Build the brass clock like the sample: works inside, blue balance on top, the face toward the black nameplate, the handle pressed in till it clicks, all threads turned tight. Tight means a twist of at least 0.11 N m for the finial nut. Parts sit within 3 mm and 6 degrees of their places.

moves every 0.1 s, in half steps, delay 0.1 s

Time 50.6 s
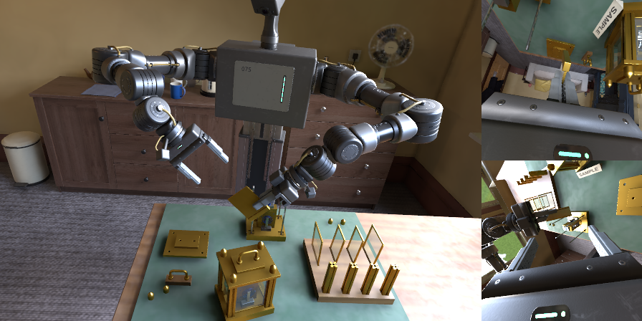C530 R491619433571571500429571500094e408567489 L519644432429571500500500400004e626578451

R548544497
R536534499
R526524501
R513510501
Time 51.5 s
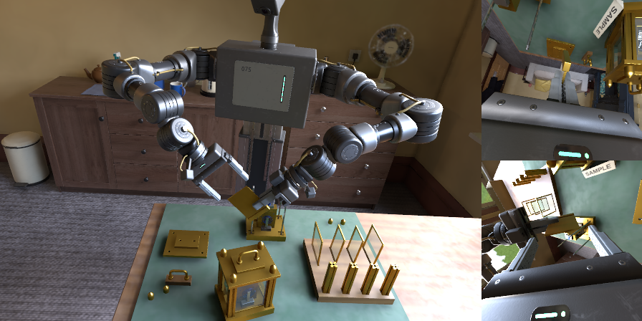C530 R503630432571571500429571500094e415574484 L519644432429571500500500400004e626578451

R517516500
R526524501501500502500
R530530501
R530530500
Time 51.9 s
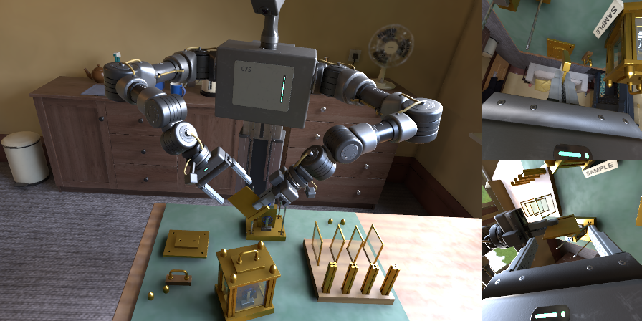C530 R506634432570571500429570500094e418576482 L519644432429571500500500400004e626578451

R525526499
R517516500500500500460
R507506502500500500460
R501500502500500500460
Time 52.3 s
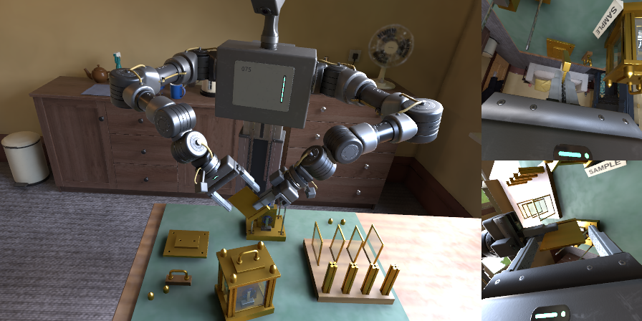C530 R512639432570571500429570500094e422579480 L519644432429571500500500400004e626578451

R501500502500500500460
R501500502500500500460
R500500500500500500490
R500500500500500500490
R501500502500500500490
hold
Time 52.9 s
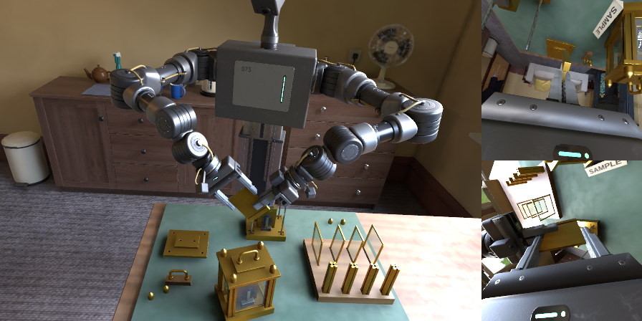C530 R512639432570571500429570500072e422579480 L519644432429571500500500400004e626578451

hold
hold
R500500500
hold
hold
L500500500500500500525
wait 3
